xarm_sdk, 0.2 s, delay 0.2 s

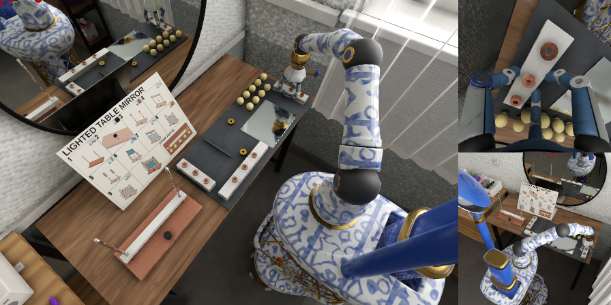R 444 -421 38, 0 0 -100, 0 100 0, 41, tips 0 -35 147, 20 15 144, -21 15 145. Base. Camera 171 421 905, 30 -41 -86, -80 -60 0
arm.set_servo_cartesian([444.1, -421.3, 38.0, -179.9, 0.3, 179.8])
arm.set_gripper_position(248)
arm.move_thumb(0.0, -35.0, 146.6)
arm.move_index(20.1, 15.1, 144.4)
arm.move_middle(-21.0, 15.3, 144.6)
base.move(0.0, 0.0, 0.0)

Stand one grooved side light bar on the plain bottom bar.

arm.set_servo_cartesian([445.8, -418.9, 74.7, -179.5, -0.3, 180.8])
arm.set_gripper_position(158)
arm.move_thumb(0.0, -15.3, 140.4)
arm.move_index(15.6, -0.6, 139.7)
arm.move_middle(-15.7, 0.0, 139.7)
